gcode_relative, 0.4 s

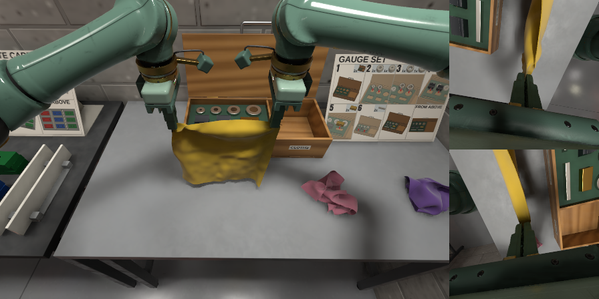R 485 -114 274, 0 2 -100, 100 -3 0, 2. L 486 118 269, 0 0 -100, -100 1 0, 3. Base. Head 0 50. Camera 126 0 602, 64 0 -77, 0 -100 0

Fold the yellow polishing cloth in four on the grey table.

T1 G91 G1 X0.0 Y0.0 Z0.0 A0.0 B0.0 C0.0 S4.8
T2 G91 G1 X0.0 Y0.0 Z0.0 A0.0 B0.0 C0.0 S4.1
